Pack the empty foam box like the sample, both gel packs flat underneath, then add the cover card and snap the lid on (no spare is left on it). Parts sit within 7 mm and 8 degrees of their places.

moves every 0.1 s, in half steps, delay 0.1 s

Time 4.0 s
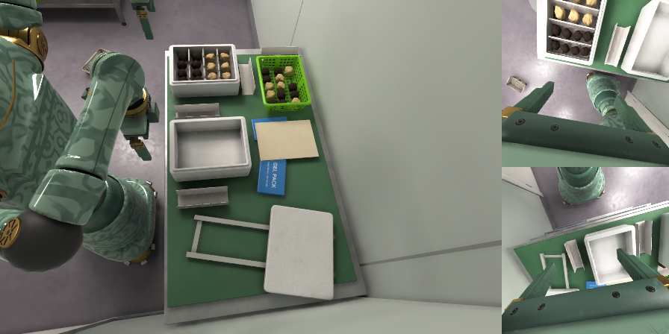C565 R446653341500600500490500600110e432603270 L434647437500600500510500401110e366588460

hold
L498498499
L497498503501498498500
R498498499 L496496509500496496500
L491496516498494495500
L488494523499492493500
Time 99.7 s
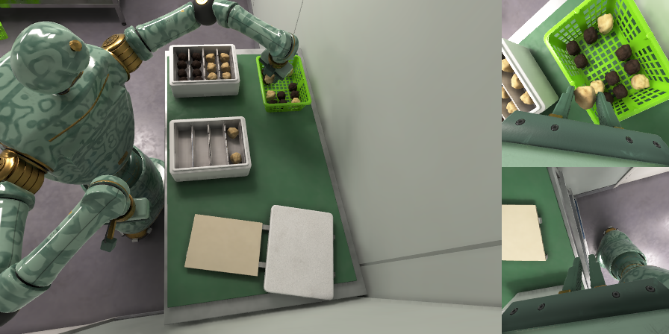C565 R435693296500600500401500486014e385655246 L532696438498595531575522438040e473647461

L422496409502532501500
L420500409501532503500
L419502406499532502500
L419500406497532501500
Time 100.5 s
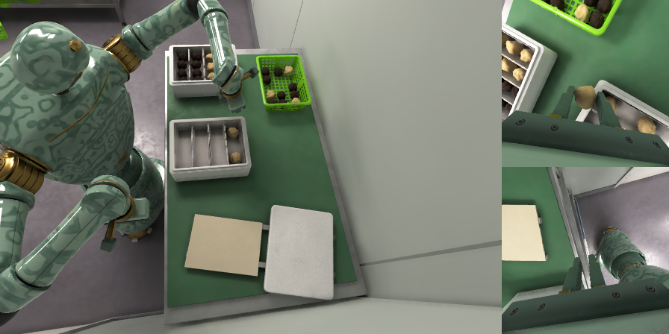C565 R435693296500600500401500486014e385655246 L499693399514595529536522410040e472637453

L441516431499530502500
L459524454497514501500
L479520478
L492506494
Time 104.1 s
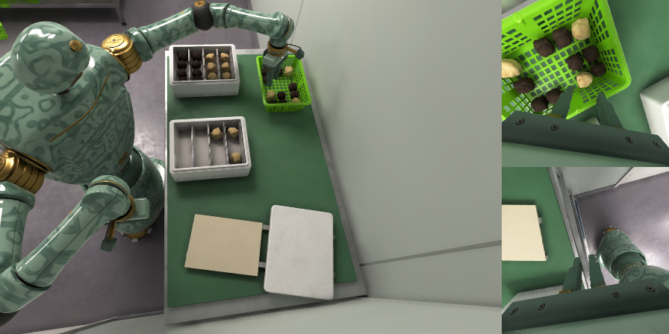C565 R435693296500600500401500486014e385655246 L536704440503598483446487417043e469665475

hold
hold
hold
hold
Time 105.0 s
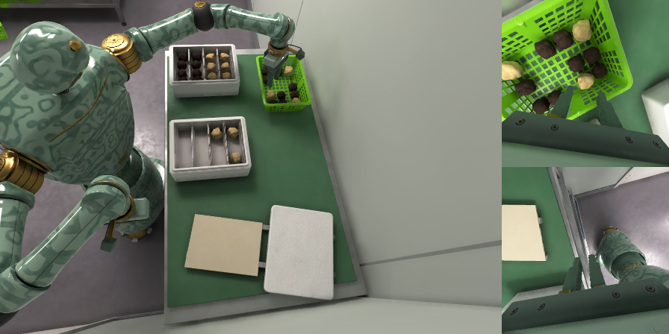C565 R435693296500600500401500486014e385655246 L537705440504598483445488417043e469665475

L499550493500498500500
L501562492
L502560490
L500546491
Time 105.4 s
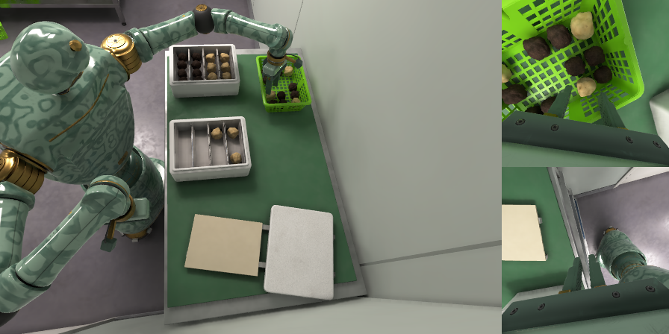C565 R435693296500600500401500486014e385655246 L538716438503599483446488417049e469669475

L501532494
L501516498
hold
hold
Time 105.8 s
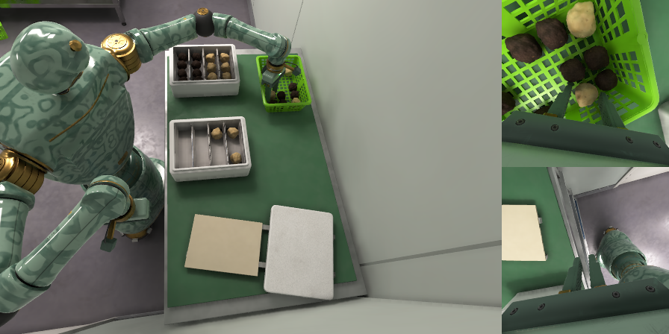C565 R435693296500600500401500486014e385655246 L538722437504599483446488417049e469672475

hold
hold
L497498501
hold
L499498502
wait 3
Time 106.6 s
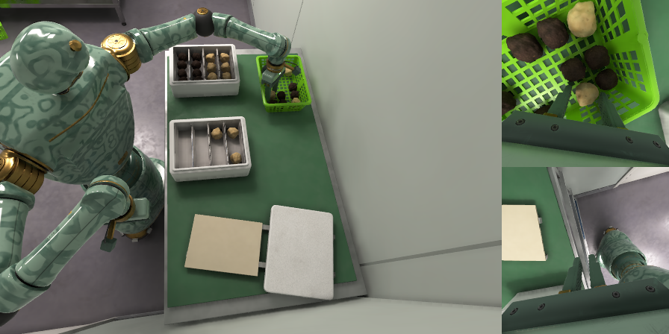C565 R435693296500600500401500486014e385655246 L538722437504598483446488417049e469672475

L498498499500500500497
hold
L499498502500500500497
L499500502
L500500500500500500497
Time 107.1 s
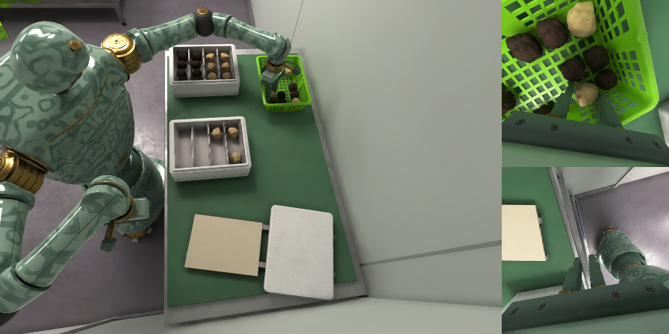C565 R435693296500600500401500486014e385655246 L538722437504599483446488417043e469672475

hold
L498498499500500500497
hold
hold
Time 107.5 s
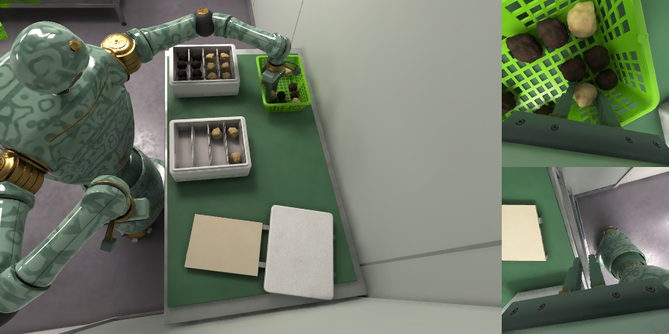C565 R435693296500600500401500486014e385655246 L538722437503599483446488417040e469672475

hold
L498482504
L498452510
L495424507500498500500
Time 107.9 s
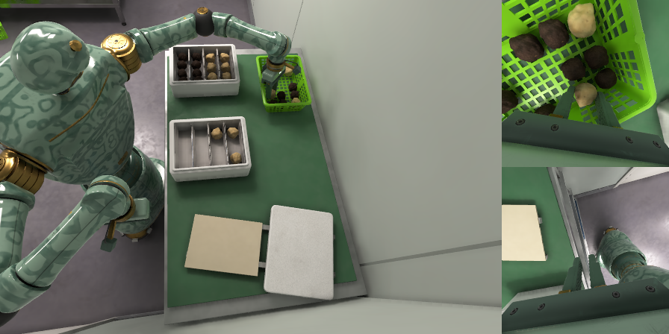C565 R435693296500600500401500486014e385655246 L538719438503599483446488417039e469671475

L491404496500496500500
L481402472500490500500
L466414442500482500500
L452442420502478501500
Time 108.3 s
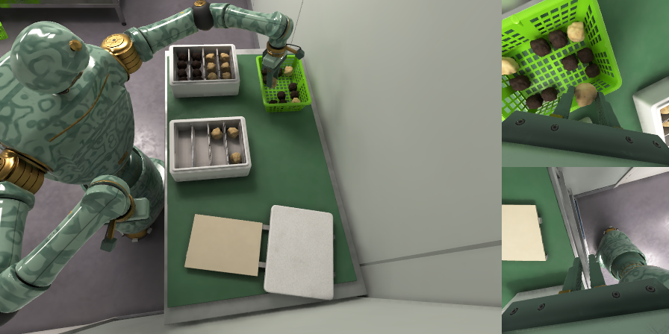C565 R435693296500600500401500486014e385655246 L535699434505598483451488414039e469664475

L441472405501478503500
L438490397499478502500
L436498396499478502500
L436500396497478501500
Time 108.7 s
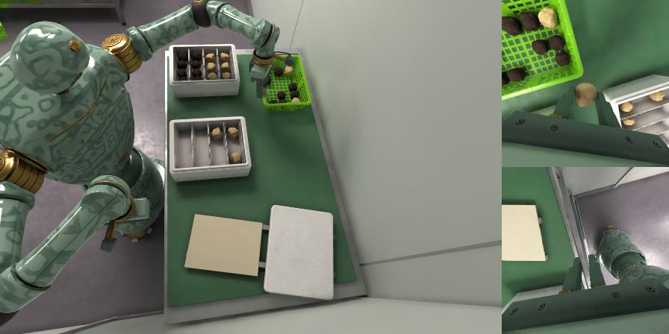C565 R435693296500600500401500486014e385655246 L524694417507599485464489407039e470660473

L437500394497478501500e515472465
L435500393499478502500e521470452
L434498395499476502500e522472444
L436500396499476502500e522470433
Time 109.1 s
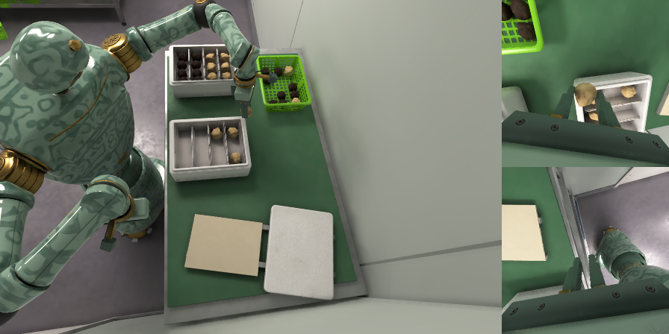C565 R435694296500600500401500486014e385655246 L509694391510599487483489402039e473654465

L437498394498476499500
L434500395497474501500
L436504396499470502500
L447510412499474502500
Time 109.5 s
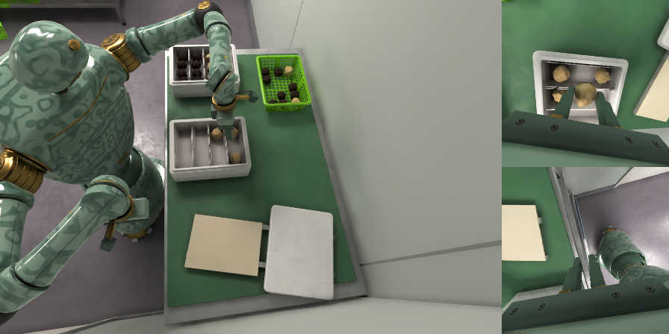C565 R435693296500600500401500486014e385654246 L497694372512599488499488401039e477647449

L459520434498486499500
L475518463
L489510486
L497502497499500502500
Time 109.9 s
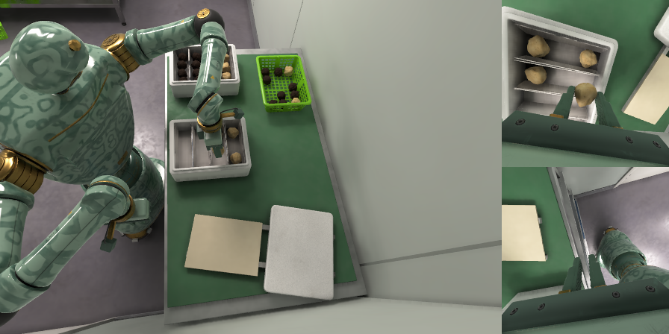C565 R435693296500600500401500486014e385655246 L488697357514598490512488401039e478643435

hold
hold
L496524505
L493550506
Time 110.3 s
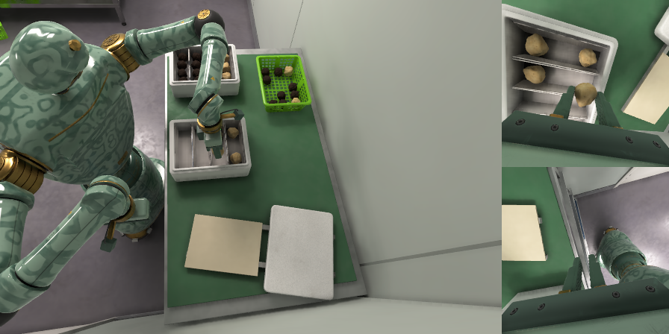C565 R435693296500600500401500486014e385655246 L488698357513599490512488401039e478643435

L499560502
L504556495
L504544495
L503528497
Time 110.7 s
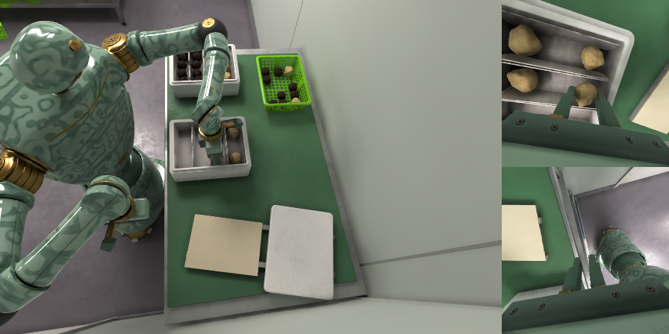C565 R435693296500600500401500486014e385655246 L488711357513599490512488401039e481650435

L500514500
hold
hold
hold
L500498500500500500504
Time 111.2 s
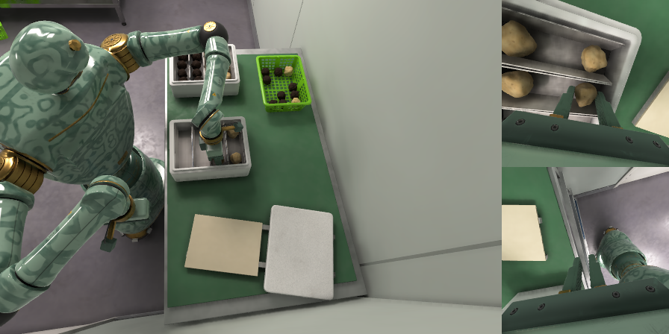C565 R435693296500600500401500486014e385655246 L488713356513599490512488401039e481652434

hold
L497482503
L491454505
L498436519
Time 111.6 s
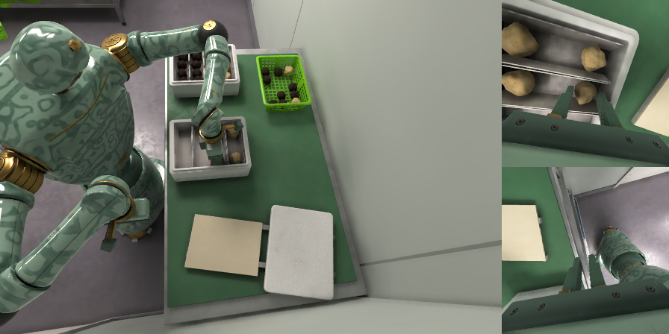C565 R435693296500600500401500486014e385655246 L488711357513599490512488401043e481652435

L516438544498498499500
L538454569496488500500
L553476588491472500500
L560490598488466502500
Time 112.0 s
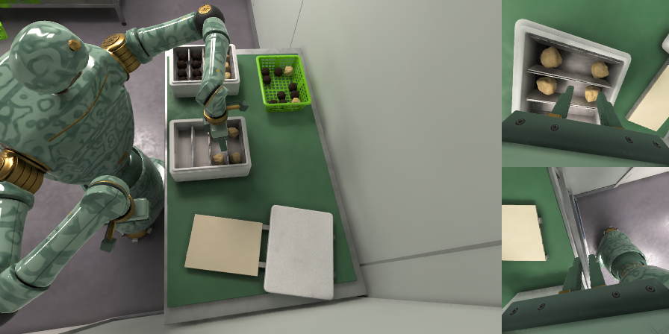C565 R435693296500600500401500486014e385655246 L493699368514598488518485403043e478646444

L561498601488468502500
L561500601491470500500
L561500601493470501500
L563498601492470499500
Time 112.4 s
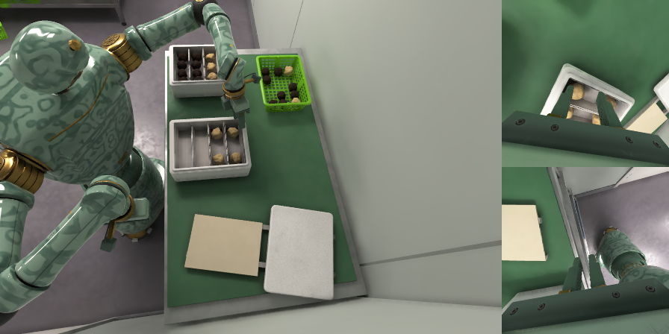C565 R435693296500600500401500486014e385655246 L507699389516597483541478412043e473651464

L563498601492472499500
L563498601493472497500
L561498601493472497500
L563498601493474497500
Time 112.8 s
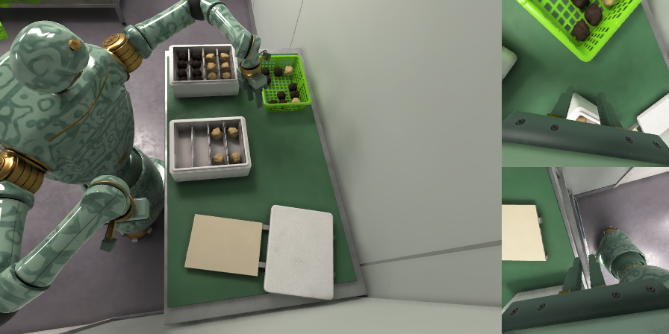C565 R435693296500600500401500486014e385655246 L519699408520596481557472422043e466657477

L563498601493474497500
L564502600491470496500
L565508596489466495500
L560518578492472494500
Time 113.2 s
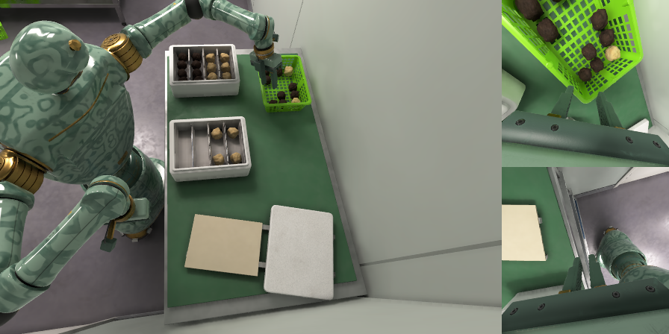C565 R435693296500600500401500486014e385655246 L535699433527594479573466441043e461661484

L546528550497484497500
L527526523
L511512505501498498500
hold
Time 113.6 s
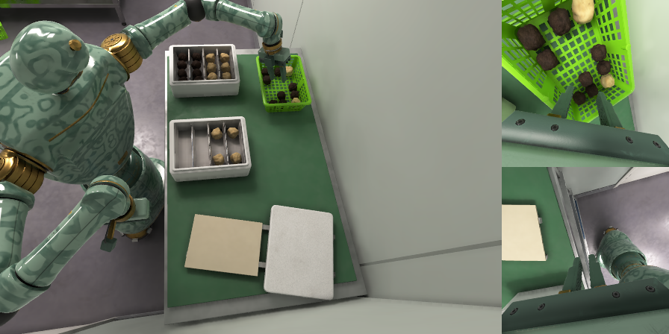C565 R435693296500600500401500486014e385655246 L543705443531593479578463449043e461663484

hold
hold
hold
L508524492500500500505
L516550487
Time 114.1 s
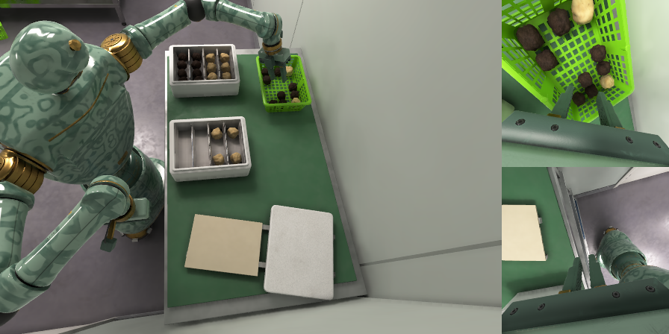C565 R435693296500600500401500486014e385655246 L543705443531593480578463450043e461664484

L522564485
L521562487
L516550489
L512534492e509504489
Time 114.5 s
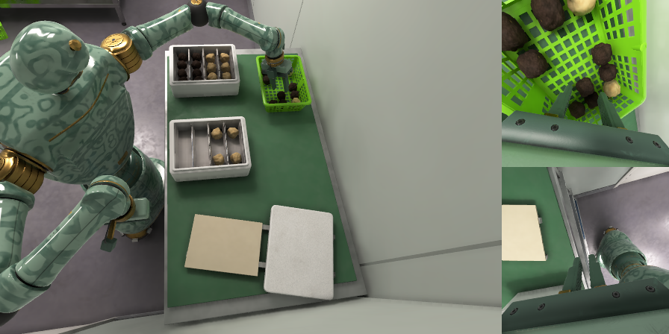C565 R435693296500600500401500486014e385655246 L547715440531593480578463449048e464667481

L506516496
hold
hold
L498498499498500499497
